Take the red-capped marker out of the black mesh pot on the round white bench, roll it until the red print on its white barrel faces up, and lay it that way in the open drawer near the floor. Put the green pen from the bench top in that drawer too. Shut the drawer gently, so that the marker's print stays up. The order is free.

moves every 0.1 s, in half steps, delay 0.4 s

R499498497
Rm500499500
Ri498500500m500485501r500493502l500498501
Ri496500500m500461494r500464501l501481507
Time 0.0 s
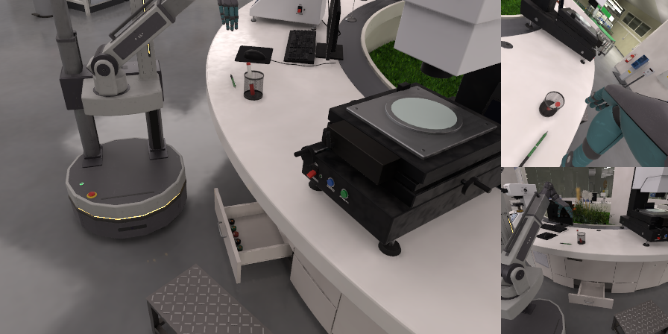C536 R485635679500600500527500404093t515490622i521603619m504605623r487605619l472601598e454600702

Ri495500500m501442477r501442485l504457503
Rm502449466r503439464l509440482
Rm502470470r504461462l509452467
Rr503484472l507474470
Rm501497493r501497489l503492483
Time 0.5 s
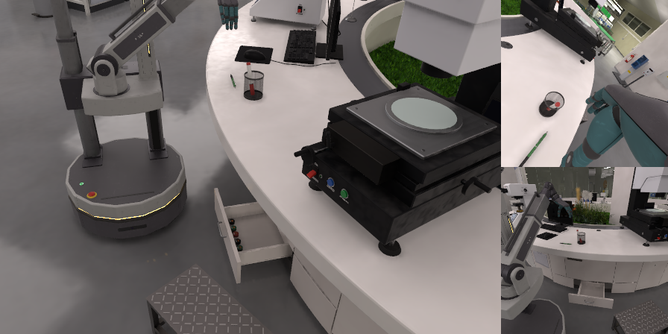C536 R485635679500600500527500404080t515490622i518603619m504567618r487571621l473582605e454600702

Rr500499495l502498495
R498504495499504497500t500504500i499497501r500499497l501499498
R496510489499510493500t500508500i499494502
R496518485497518488500t500510500i499491503
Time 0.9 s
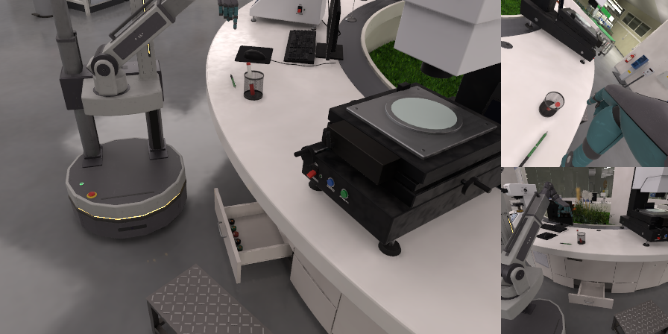C536 R485635679500600500527500404065t515490622i516603619m506537588r491532581l481533573e454600702

R494524480495524482500t500511500i500490503
R494532475493530477500t500511500i500490502
R494538471493536472500t500511500i500489502r500500499
R493542468492540470500t500510500i500489501
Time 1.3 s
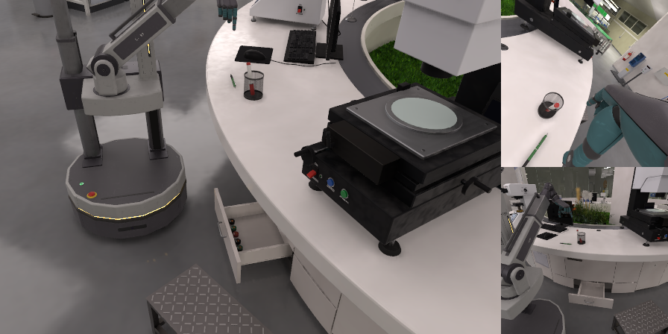C536 R485637677505600498519497402055t515497622i515597620m507537587r491531579l482532571e453603702

R491544467491540467500t500507500i500490501
R491544467489540466500t500506500i500490500
R491544467489540466500t500504500i500496500
R494540471493536468500t500505500i500495500
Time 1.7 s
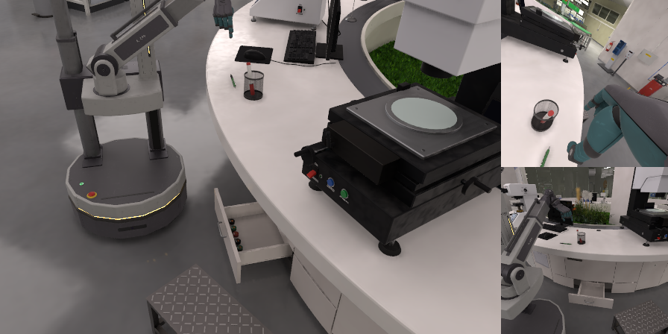C536 R484647670526596487488490401033t515512622i515582623m507537587r491532579l482532571e451614702

R496534476494530471500t500506500i500496500
R501530483494526475500t500501499i500493499r500500499
R509530486496522480500t501516496i502479496m500499497r500499496l501500498
R518526491498514486500t500498500i500501500m499500500r500500499l500501500
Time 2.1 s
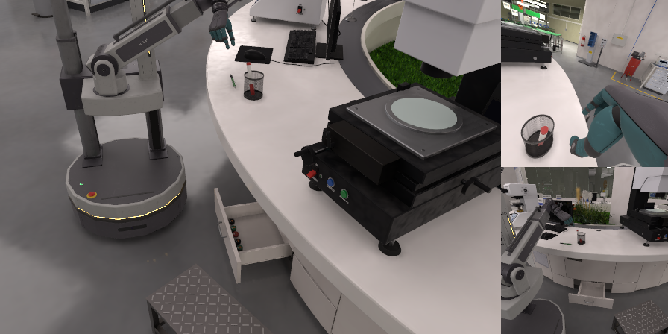C536 R484655664543586472459491409023t515518622i515575623m507537587r491532579l482532571e449628701

R522522495499508493500t500500501m500500501
R517514497t500502500i500503501m500500501
Rt500501500i500504500m500500501
hold
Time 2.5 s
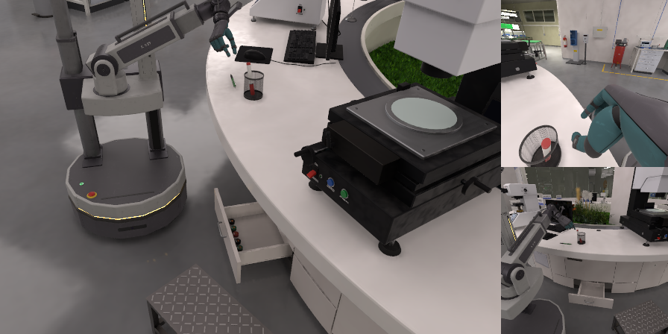C536 R486661661549579463446494416007t516527620i516561621m506536585r491531577l482532569e451636701

Ri499504500
hold
hold
hold
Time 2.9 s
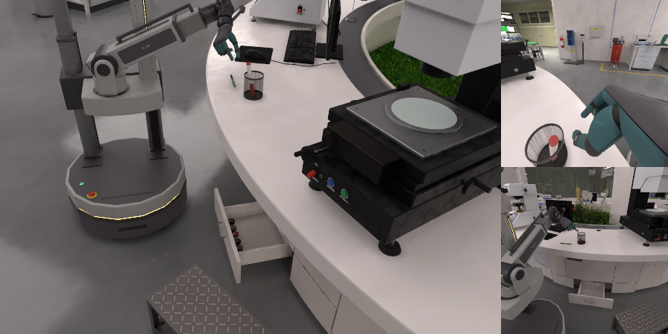C536 R488663661549578462445495417014t515525621i516570623m506536587r491532578l482533570e454637702

R497498497
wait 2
R501500498
R513506506497496497500
R527512513493492492500
R540520514488490488500
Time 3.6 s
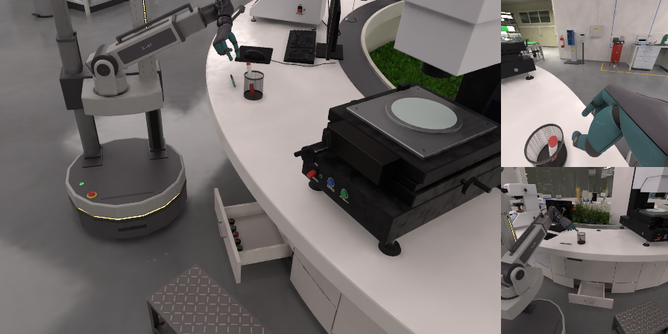C536 R488663661549579463445495416015t515524621i515572623m506536587r491532578l482533570e454637701

R546526510488490488500
R541528497493492492500
R531530486
R519524482
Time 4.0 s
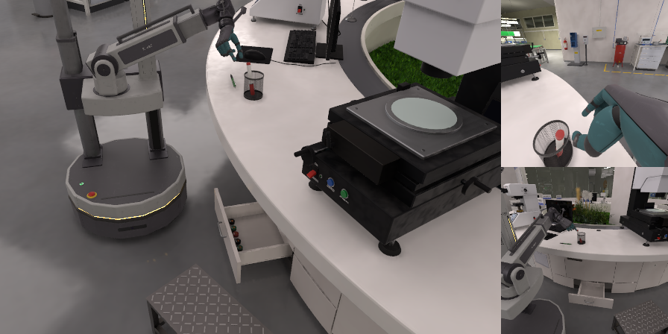C536 R494665663555574461449493414015t515524621i515572623m506536587r491532578l482533570e455642704

R512516488
R505508494
hold
hold
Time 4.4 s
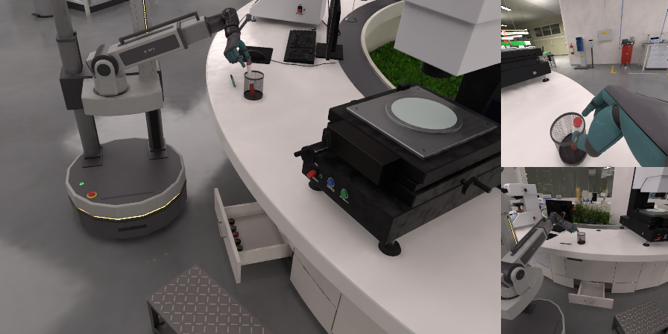C536 R501671662558571460451491413015t515524621i515572623m506536587r491532578l482533570e460649704

hold
R501500498
R503502499t500501500i500501500
R501502498t500504500i500498500
hold
Rt500504500
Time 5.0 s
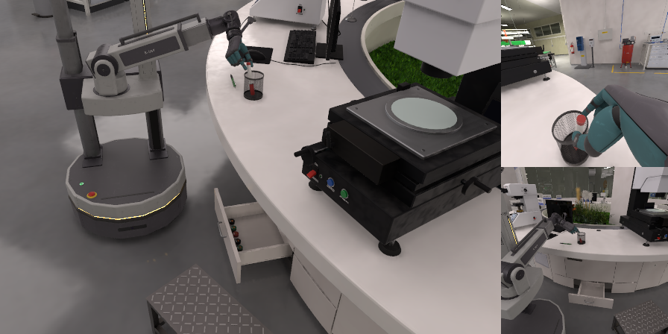C536 R502673661559571461452492413015t515524621i515572623m506536587r491532578l482533570e460649703

Rt500503500i500497500
Rt500503500i500498500
Rt500503500i500498500
Rt500503501i500497500
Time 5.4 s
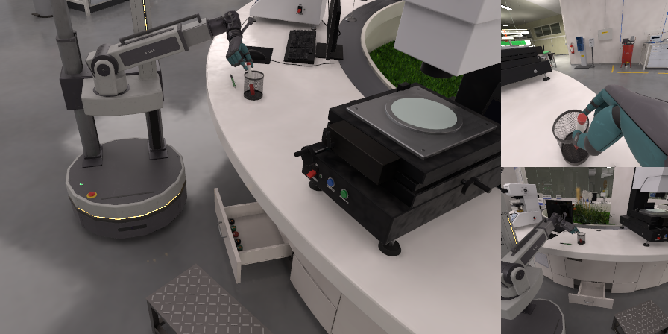C536 R503673662559571461452492413011t515527621i515570623m506536587r491532578l482533570e461650703

Rt500503501
Rt499503500i500497500
Rt499505500i500496500
Rt500505500i501495500
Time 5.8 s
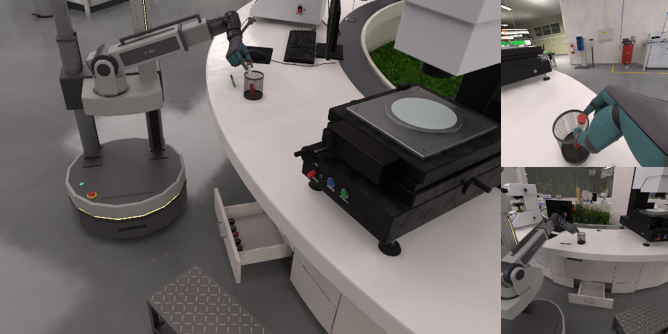C536 R503673662559571461452492413006t516531622i515568623m506536587r491532578l482533570e461650703

Ri501495499
Rt500503498i500497499m500500499l501500500
Rt501507496i501492498m500499497r500499497l501499498
Rt501512494i501488497m500498496r500499496l502499496
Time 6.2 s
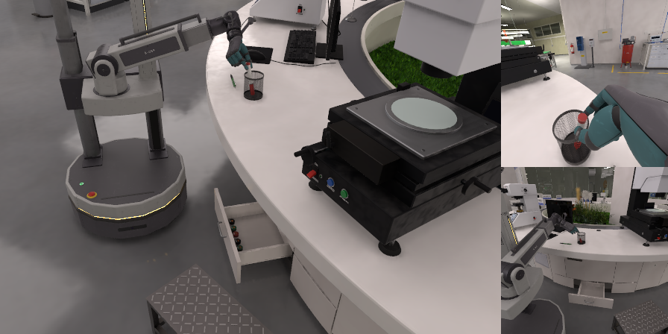C536 R503673662559571461452492413001t515534622i515564622m506536587r491532578l482533570e461650703

Rm500498496r500499496
Rt501511496m500498496r500499496l502499496
Rm501498496r500499496l501499496
Rm501499496r500499496l501499496
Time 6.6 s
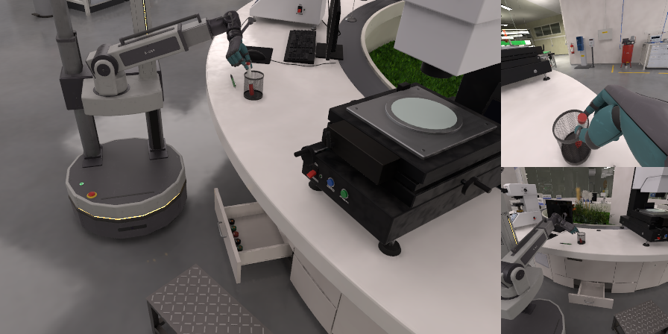C536 R503673662559571461452492413000t515535621i516563622m506536585r491531576l482532568e461650703

Rm500499496r500499496l501499496
R499496497m500499496r500499496l501500496
R498480499m500499496r500499496
R496460498m500499496r500499496
R493438497t502510497m500499496r500500496l500501498
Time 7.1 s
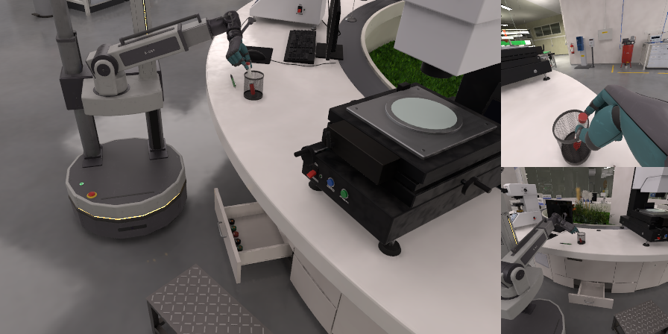C536 R503673662559571461452492413000t515536621i516563622m507533579r492530572l483530562e461650703

R491422496
R489414495m500500497r500500496
R485414493499500502500
R478422485500496509500
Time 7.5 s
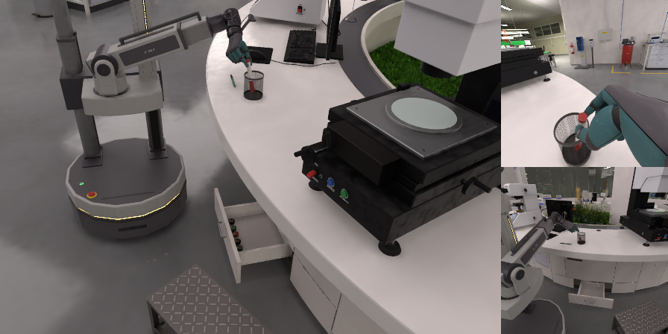C536 R502667662559571461452492413000t515536621i516563622m507532574r492529568l484530558e461643703

R472436474501492521500
R462468458504488535500
R455500444508482545500
R447528429515480549500
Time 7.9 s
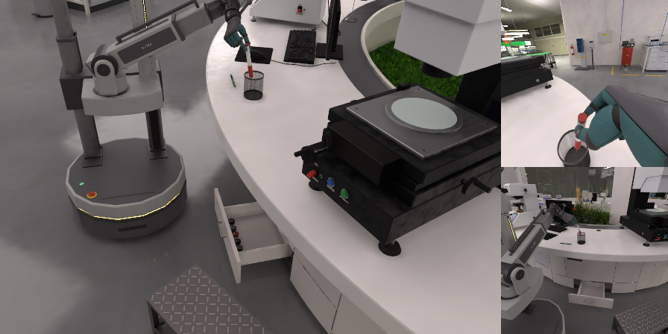C536 R500649661558572461452491413000t515535622i516562622m507532571r492529565l483531557e459627702

R440546419519480549500
R434560414524478549500
R432566413525476545500
R432572413526476543500
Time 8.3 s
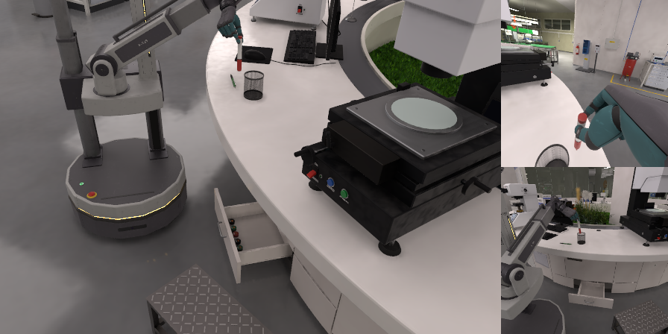C536 R489646649536589473469484406000t515535622i516562622m507532571r492529565l483531556e455621689

R431574415525474540500
R430576417527474537500
R431578420529474533500
R431582422528472531500
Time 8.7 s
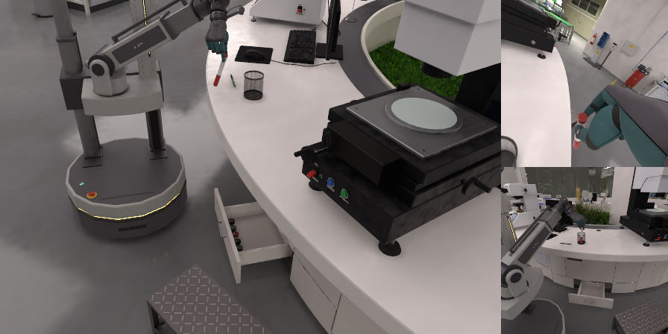C536 R476659634510599492487493401000t515535622i516562622m507532571r492529565l483531556e449626667

R428580422527472528500
R427580424528472526500
R428582427528472524500
R429586430528472520500
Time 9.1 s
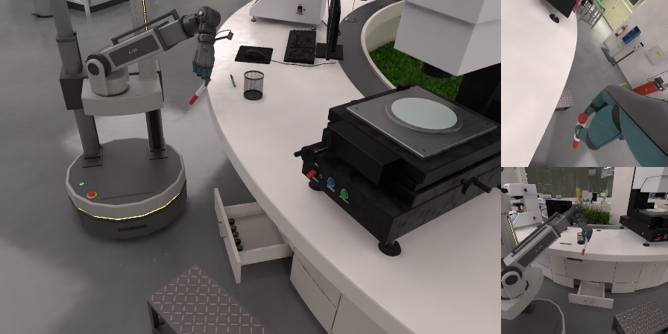C536 R460676617482598512507513401000t515535622i516562622m507532571r492529565l483531556e442636645

R429586434527472517500
R436584444524472515500
R446578455520474514500
R462572469515480509500
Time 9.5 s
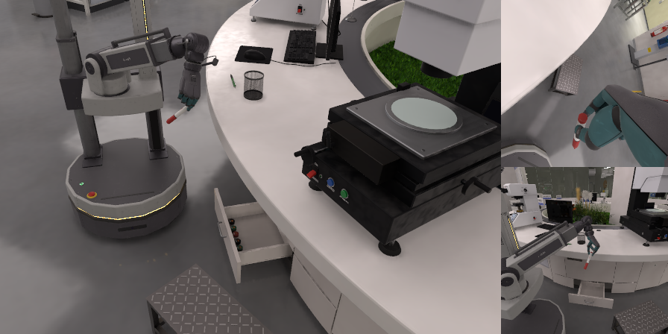C536 R444694602460588526522537410000t515535622i516562622m507532571r492529565l483531556e434649624

R474568479511486505500
R485558489
R494544495502498501500
R498522499
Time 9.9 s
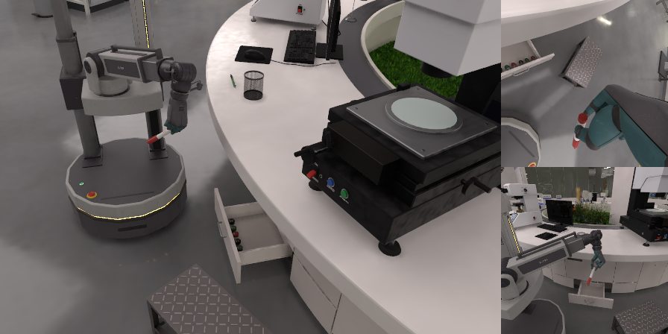C536 R431712591445577532534555424000t515535622i516562622m507532571r492529565l483531556e428663610

R498506499
hold
hold
hold
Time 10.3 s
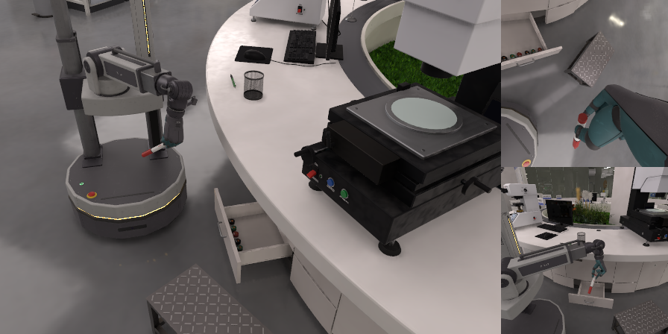C536 R428723589442575533536559428000t515535622i516562622m507532571r492529565l483531556e427671608

R501504498
R501510498e502510501
R498518499e499518502
R498524499e499524502
R498530499e499530502
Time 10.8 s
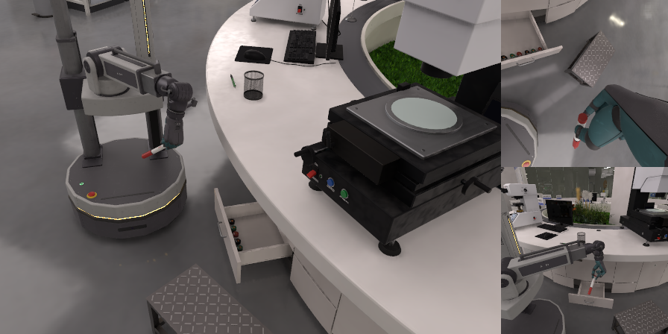C536 R428724589442575532536559428000t515535622i516562622m507532571r492529565l483531556e427672609

R499538497e499538502
R499544497e499544502
R498550499e499550502
R498556499e499554502
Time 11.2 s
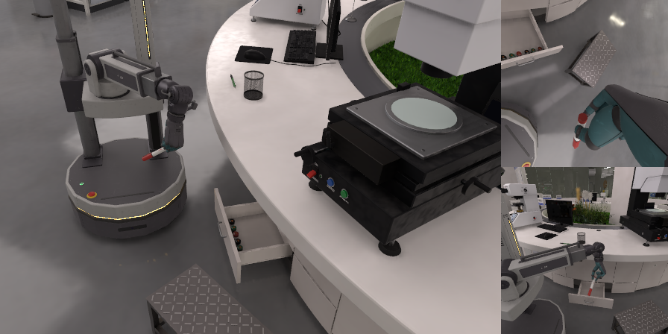C536 R428729590442575532536559428000t515535622i516562622m507532571r492529565l483531556e427677609

R499552497e499550502
R501546498e499546502
R500542500e499542502
R498546499e499546502
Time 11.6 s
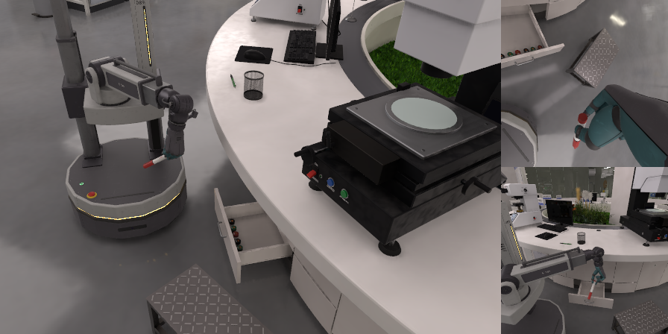C536 R428739590442575532536559428000t515535622i516562622m507532571r492529565l483531556e427688609

R498546499e499546502
R498544499e499544502
R498544499e499544502
R499546497e500546500
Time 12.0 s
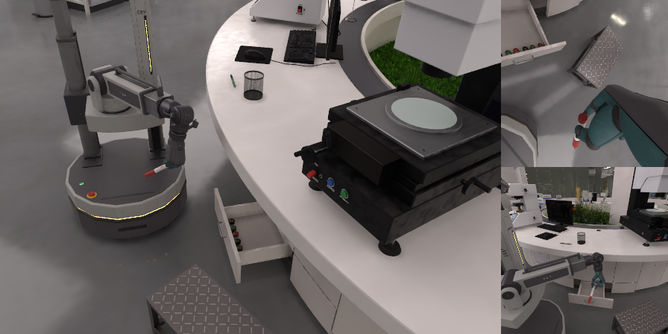C536 R428750589442575532536559428000t515535622i516562622m507532571r492529565l483531556e427698609

R501546498e500546500
R500546500e499546502
R498546499e499546502
R499542497t500510496m500500499r500500498e499542502
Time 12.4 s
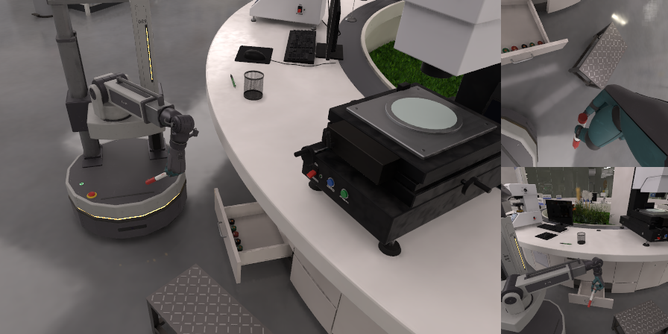C536 R428759590442575532536559428000t515535622i516562622m507532571r492529565l483531556e427708609

R499542497e499542502
R500544500e499544502
R500546500e499546502
R498548499e499548502
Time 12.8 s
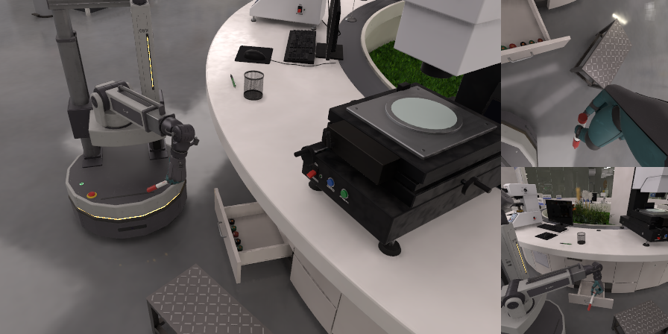C536 R428769589442575532536559428000t515535622i516562622m507532571r492529565l483531556e427718609

R498548499e499546502
R498538499e499538502
R501536498e499536502
R501542498e500542500
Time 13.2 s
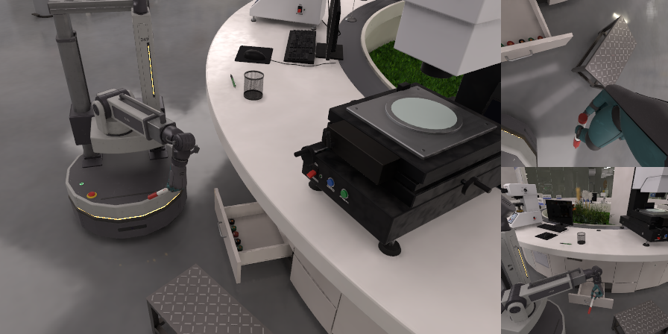C536 R428781589442575532536559428000t514535621i516562622m507532570r492528564l483531556e427728609

R500544500e499544502
R498544499e499544502
R498544499e499544502
R498544499e499544502
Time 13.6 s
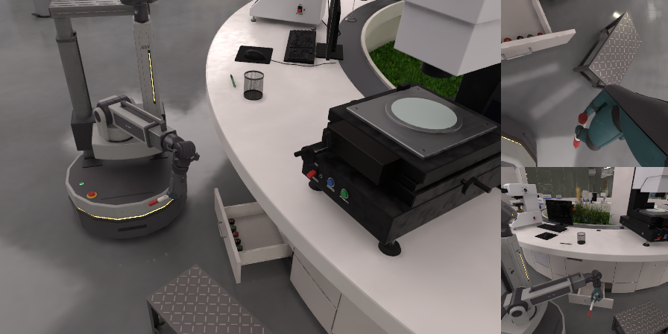C536 R428788589442575532536559428000t514535621i516562622m507532570r492528564l483531556e427737609

R500546500t502510497e499546502
R501544498e500544500
R501538498e500540500
R498530499e499532502
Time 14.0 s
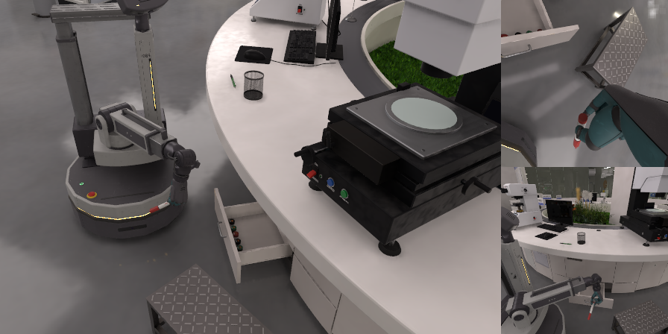C536 R428799589442575532536559428000t514535621i516562622m507532570r492528564l483531556e427747609

R498524499
R498518499e499518502
hold
R500504500
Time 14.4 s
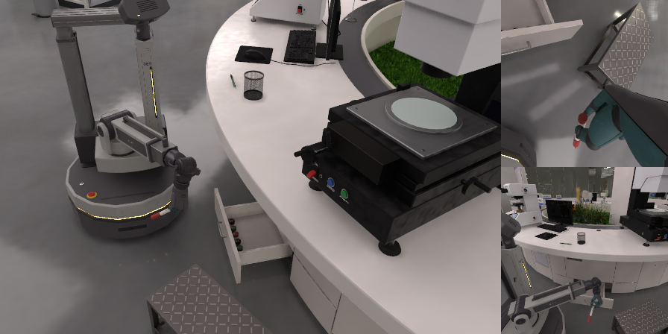C536 R428808589442575532536559428000t515535622i516562622m507532570r492528564l483531556e427756609

hold
hold
hold
R510502502501492498500
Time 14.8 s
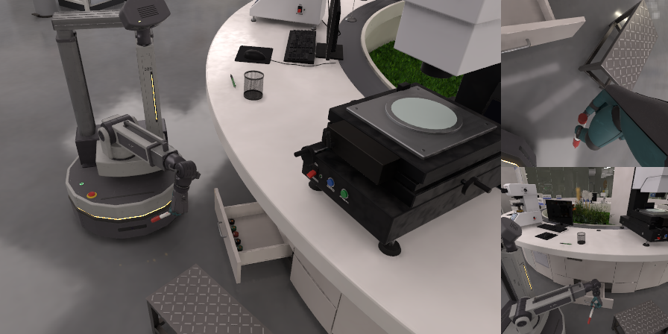C536 R428810589442575532536559428000t515535622i516562622m507532570r492528564l483531556e427758609

R521506507503482499500
R530508512503474497500
R537508515506468496500
R547510522506460496500
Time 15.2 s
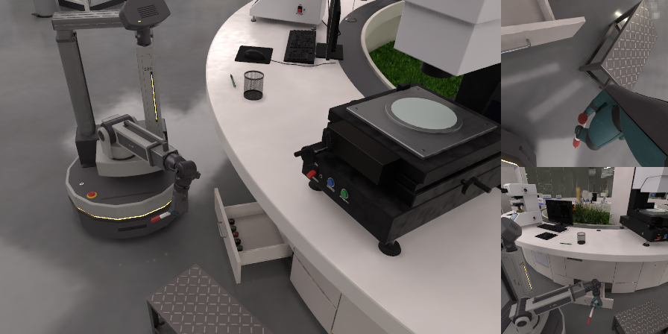C536 R428810590442575532537559428000t515535622i516562622m507532570r492528564l483531556e427758609

R554512525506454496500
R560512528507450494500
R564512529509448495500
R564514529507446494500
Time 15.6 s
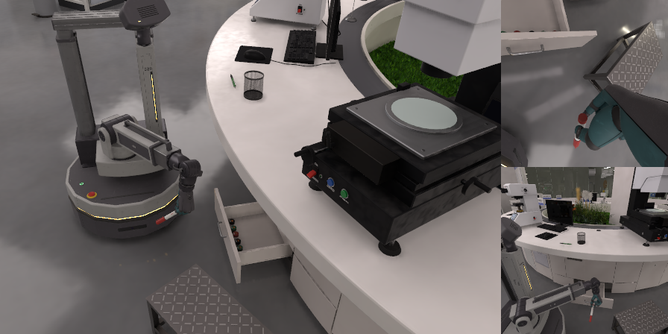C536 R435811592438575521552560439000t515535622i516562622m507532570r492528564l483531556e433759613

R563514531506446492500
R562514533506446492500
R562514533503446493500
R560514532503446493500
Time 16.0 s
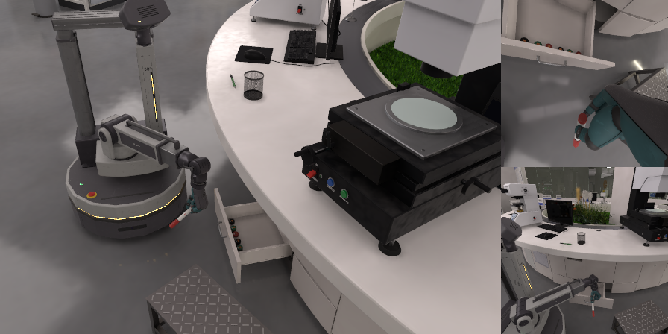C536 R449814598436576501572561467000t515535622i516562622m507532570r492528564l483531556e441761619

R560512532504446491500
R557512533504446491500
R557512533505446494500
R556512532505446494500t503511496
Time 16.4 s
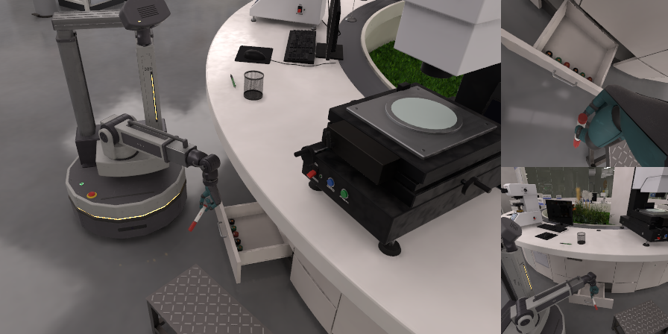C536 R463817604444580478582558501000t515535622i516562622m507532570r492528564l483531556e449763626

R553512533505444494500
R551514533505446494500
R553516533507446494500
R550518534508446497500
